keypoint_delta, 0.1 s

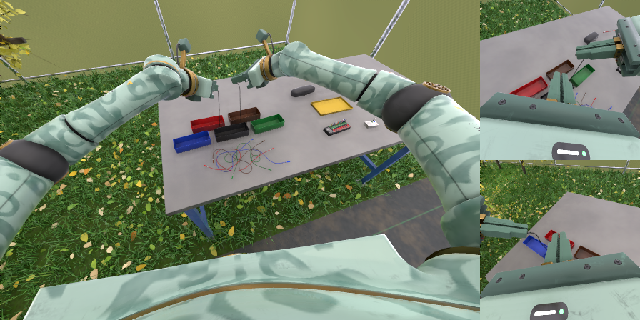R -15 306 562, -77 48 42, 48 -1 88, 3. L -90 306 511, 40 54 74, 88 1 -48, 3. Camera 1420, 0 82 57, 100 0 0

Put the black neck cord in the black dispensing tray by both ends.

R497546501506509502502509494 L503547502494505499502505495
